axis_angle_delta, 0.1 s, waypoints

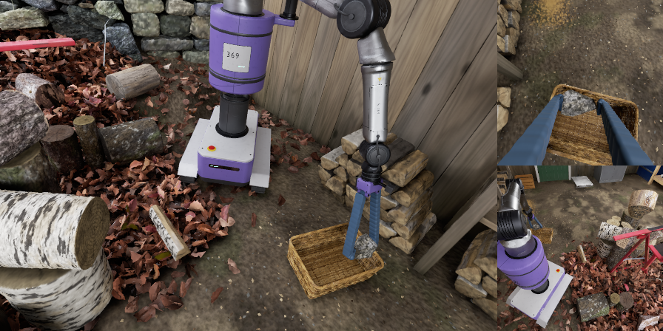R 701 619 209, 28 18 -94, 54 -84 0, 108. Camera 1382 108 1100, -78 1 -63, -8 99 12

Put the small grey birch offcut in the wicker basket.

position: 0.1 0.1 -1.6; rotation: -0.97 0.25 0.00 0.6; gripper: 9.8
